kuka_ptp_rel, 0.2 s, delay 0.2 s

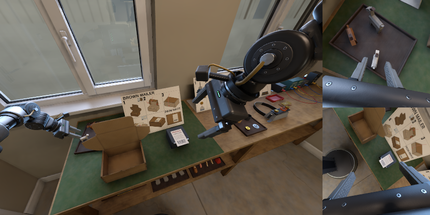R joints 143 36 -98 141 -57 21 -64, 377 -125 440, 30 32 -90, 95 -4 30, 110. L joints 72 53 -83 43 -68 26 -159, 594 522 82, 24 -44 -87, -87 -49 0, 43. Torso joints 781. Base. Camera 135 -2 684, 76 -2 -65, -2 -100 0

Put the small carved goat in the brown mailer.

R: PTP_REL {A1 0.05, A2 0.02, A3 0.03, A4 -0.01, A5 0.00, A6 0.07, A7 0.01}
L: PTP_REL {A1 -0.97, A2 -1.31, A3 -1.60, A4 -1.35, A5 2.36, A6 1.22, A7 0.65}
